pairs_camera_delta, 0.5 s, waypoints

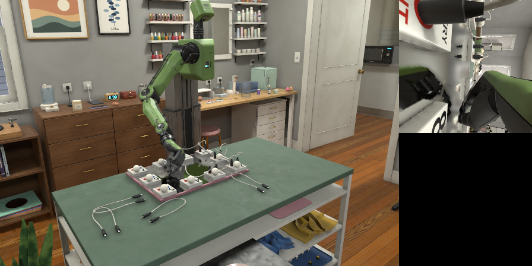R -120 157 1345, -29 78 -56, 91 3 -42, 0, tips 14 37 124, 16 58 126, 7 45 62, -10 43 56. Base. Camera 1415, -2 -96 -29

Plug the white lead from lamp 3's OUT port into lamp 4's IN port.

position x=+0 y=-14 z=-3 rotation rx=+0.2 ry=+0.0 rz=+0.0 thumb thumb_x=+1 thumb_y=+6 thumb_z=-2 index index_x=+1 index_y=-9 index_z=-3 middle middle_x=+0 middle_y=+0 middle_z=+2 ring ring_x=+0 ring_y=+0 ring_z=+2
